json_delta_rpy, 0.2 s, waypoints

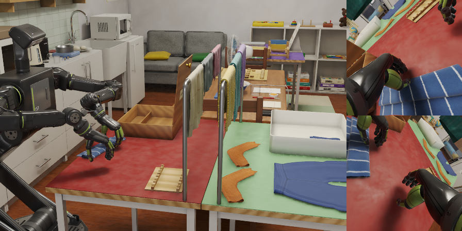R 471 -226 834, 0 0 -100, 76 65 0, 50, tips 15 14 125, 21 79 126, 4 80 125, -12 80 122, -27 82 109. L 442 -9 807, 3 -3 -100, -100 2 -3, 23, tips 15 -28 125, 21 -66 125, 4 -65 125, -12 -66 122, -28 -68 109. Base. Camera 1137 -1747 1527, -22 93 -30, 97 22 -1

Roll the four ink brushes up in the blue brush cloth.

{"right": {"position": {"x": 0.0, "y": 0.0, "z": 0.1}, "thumb": {"thumb_x": 0.0, "thumb_y": -0.3, "thumb_z": 0.0}, "index": {"index_x": 0.0, "index_y": 0.1, "index_z": 0.0}, "middle": {"middle_x": 0.0, "middle_y": 0.5, "middle_z": 0.0}, "ring": {"ring_x": -0.1, "ring_y": 0.4, "ring_z": 0.0}, "little": {"little_x": -0.2, "little_y": 0.7, "little_z": 0.0}}, "left": {"position": {"x": -8.7, "y": -0.4, "z": -1.1}, "grip": 0.25, "thumb": {"thumb_x": 0.0, "thumb_y": 1.6, "thumb_z": 0.3}, "index": {"index_x": 0.2, "index_y": 0.8, "index_z": -0.2}, "middle": {"middle_x": 0.0, "middle_y": 0.0, "middle_z": -0.2}, "ring": {"ring_x": 0.0, "ring_y": 0.1, "ring_z": 0.0}, "little": {"little_x": 0.2, "little_y": -0.7, "little_z": 0.0}}}
